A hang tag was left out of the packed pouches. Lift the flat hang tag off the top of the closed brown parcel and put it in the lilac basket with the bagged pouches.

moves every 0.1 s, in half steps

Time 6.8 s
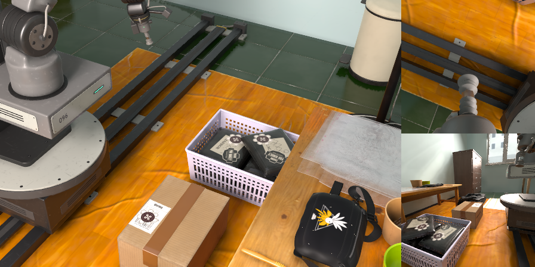C538 R472702629524597510516506401040e431583582

hold
R507504489506500500500
R516508472515498500500
R527512452524496496500
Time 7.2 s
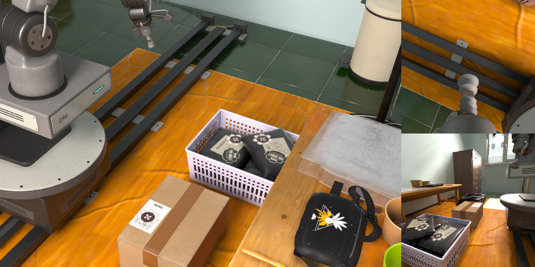C538 R474704625524595518517514402040e433583580

R534516435532496494500
R538520421537496492500
R538522410537496490500
R537524406534498487500e557520463
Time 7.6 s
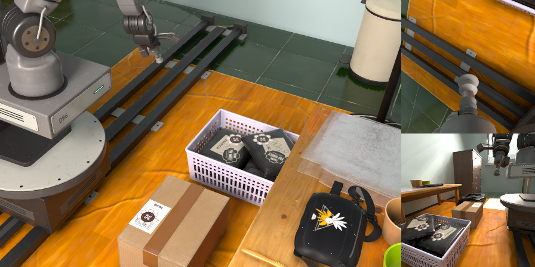C538 R481708609529587540521535409040e441583571

R535526405531500484500
R530526404525500479500
R526526404519502479500
R523528402510504480500
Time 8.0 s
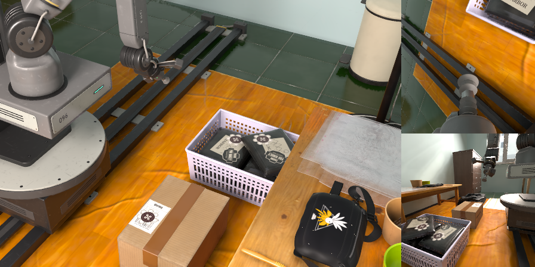C538 R489714585541572556527549417040e455591564

R519528402503506478500
R513530401498508480500
R509532403492510482500
R504532402486510483500
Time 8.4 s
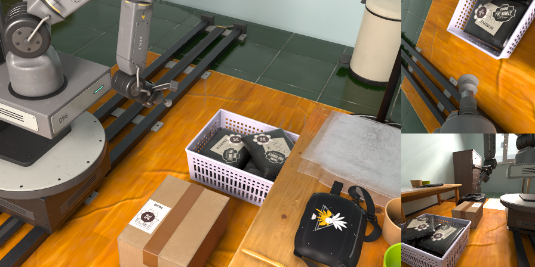C538 R491721563555566550528542414040e467602557

R500534401482510485500
R494534403481510485500
R490536404479510488500
R486538404477512493500
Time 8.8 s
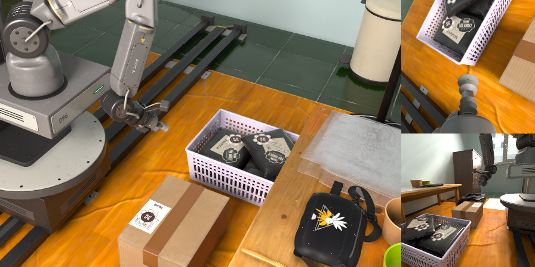C538 R490729541565567536525525407040e475613551

R480538406476512497500
R476540407477510499500
R473544410478508505500e523564493
R470548413478506511500e521568508
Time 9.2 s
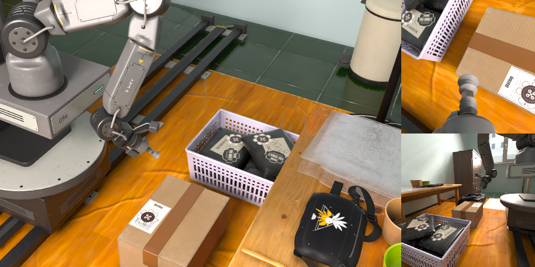C538 R484738520566573519518509402040e480626546

R467550416478506517500
R465552423479506526500
R466554433483504531500
R470554447486504534500
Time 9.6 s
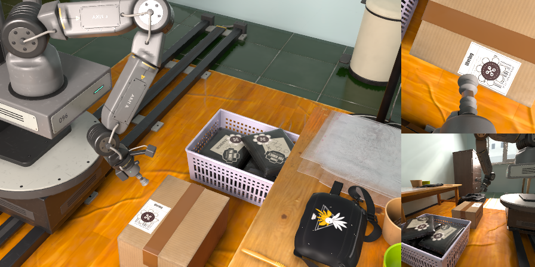C538 R477750504550586506515498401040e483637544

R475552462489502537500
R484546478493502536500
R493538490495502531500
R497522497496500520500
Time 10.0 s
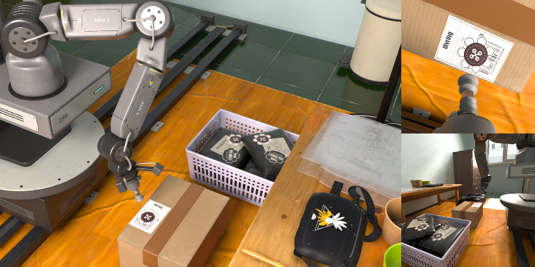C538 R474760499528596501514497401040e483642545

R499508498
hold
hold
R500502500501500502500
R508518498501500510500
